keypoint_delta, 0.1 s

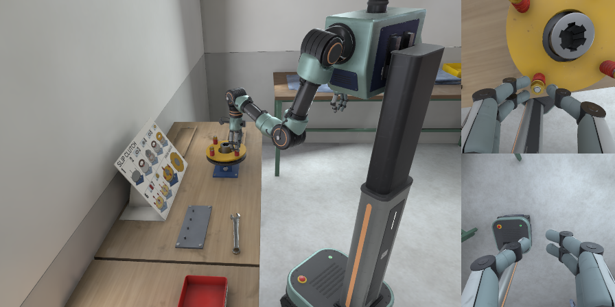R 538 659 1567, 0 100 0, 79 0 61, 22, tips 0 -20 145, 12 19 146, -12 19 147. L -2 698 1266, -2 100 -7, 35 7 93, 23, tips 0 21 145, 12 -19 147, -12 -19 147. Base. Camera 1699, -2 50 87, 100 4 0

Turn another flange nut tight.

R500500500504500503497500498t500500500i500499499m500500500 L498500500499500505506499494t500500500i500499500m500499500 B500500500
